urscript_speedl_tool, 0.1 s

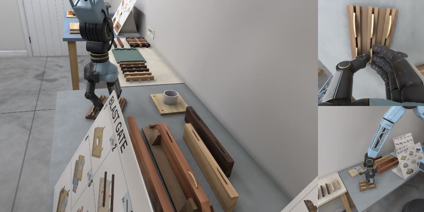R -164 465 779, 5 100 0, 100 -5 -6, 1, tips 0 -13 176, 30 11 179, 0 12 178, -30 10 179. Camera 1305, 4 50 86, 100 -8 0

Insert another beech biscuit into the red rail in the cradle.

speedl(in_tool([0.000, 0.000, -0.010, 0.00, 0.00, 0.00]), a=5)
rq_move(255)
set_thumb([0.000, 0.000, 0.000])
set_index([0.000, 0.000, 0.000])
set_middle([0.000, 0.000, 0.000])
set_ring([0.000, 0.000, 0.000])
